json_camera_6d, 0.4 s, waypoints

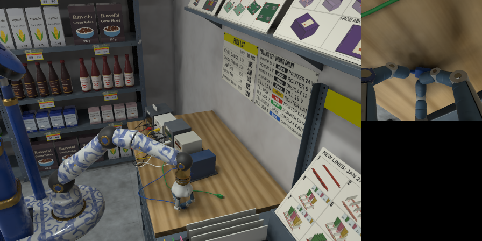R 3 384 1274, -3 87 48, 58 41 -70, 13, tips 0 -31 133, 6 1 132, -6 2 131. Base. Camera 1790, -2 -89 -46
{"arm": {"position": [0.003, 0.384, 1.274], "rotation": [0.813, -0.260, 0.521, 0.582, 0.409, -0.703], "gripper": 0.013, "thumb": [0.000, -0.031, 0.133], "index": [0.006, 0.001, 0.132], "middle": [-0.006, 0.002, 0.131]}, "base": [0.000, 0.000, 0.000]}

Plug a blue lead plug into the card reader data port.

{"arm": {"position": [0.003, 0.385, 1.274], "rotation": [0.813, -0.258, 0.522, 0.581, 0.411, -0.703], "gripper": 0.010, "thumb": [0.000, -0.029, 0.133], "index": [0.006, 0.002, 0.133], "middle": [-0.006, 0.002, 0.133]}, "base": [0.000, 0.000, 0.000]}
